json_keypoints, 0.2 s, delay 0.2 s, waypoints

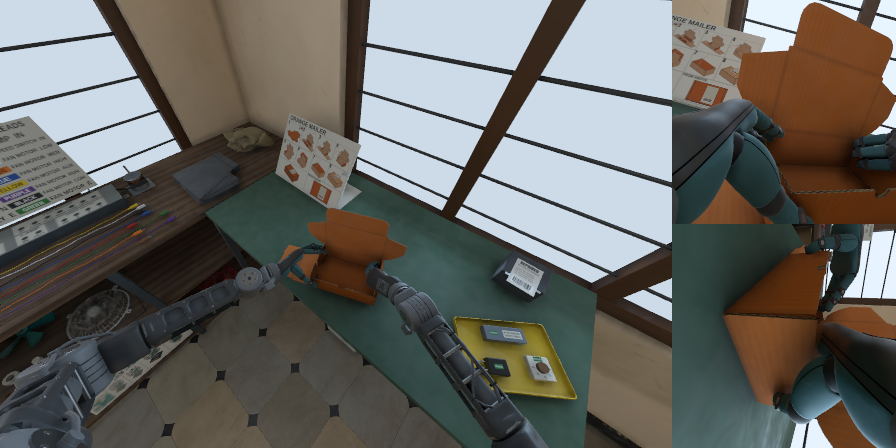R 621 65 39, 79 10 -61, -12 99 1, 4, tips 15 38 122, 20 57 123, 4 58 123, -12 59 122. L 537 254 62, 36 -75 -55, -92 -22 -31, 96, tips 15 11 122, 21 -102 125, 4 -107 125, -13 -109 121. Base. Camera 229 35 725, 58 29 -76, 45 -89 0
{"right": {"points": [526.8, 53.3, 112.4, 622.5, 52.8, 39.1, 619.8, 76.6, 39.2], "thumb": [14.8, 38.3, 122.1], "index": [20.3, 56.7, 123.1], "middle": [4.2, 57.9, 123.1], "ring": [-12.3, 59.1, 121.7]}, "left": {"points": [492.9, 344.0, 128.1, 482.9, 241.4, 43.5, 590.2, 266.8, 79.6], "thumb": [15.1, 10.9, 122.4], "index": [20.9, -102.4, 125.3], "middle": [4.5, -106.6, 124.9], "ring": [-13.0, -108.8, 120.8]}, "base": [0.0, 0.0, 0.000]}

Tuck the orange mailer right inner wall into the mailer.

{"right": {"points": [524.1, 55.6, 116.6, 619.4, 57.8, 43.1, 617.0, 77.6, 43.3], "thumb": [19.6, 64.8, 110.3], "index": [20.0, 42.6, 118.3], "middle": [4.3, 51.4, 120.9], "ring": [-12.2, 56.4, 121.6]}, "left": {"points": [492.7, 342.8, 120.5, 478.6, 239.4, 37.6, 587.2, 263.0, 70.8], "thumb": [16.1, 8.9, 123.4], "index": [21.0, -106.2, 123.7], "middle": [-11.5, -103.6, 124.1], "ring": [-1.1, -94.8, 122.9]}, "base": [-0.5, 0.1, 0.000]}
